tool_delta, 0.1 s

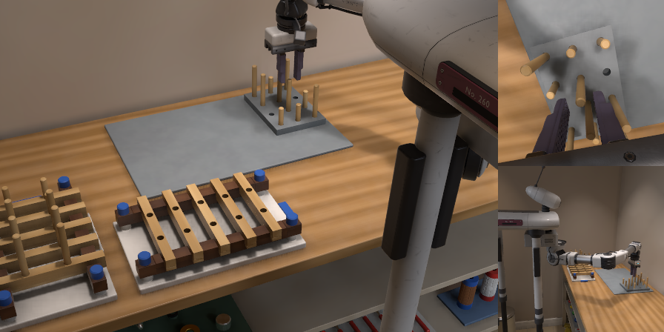R 95 737 1443, 0 100 0, -92 0 -38, 29. Base. Camera 855, 0 57 82, 100 0 0

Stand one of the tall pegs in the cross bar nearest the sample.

R500500531 B500500500
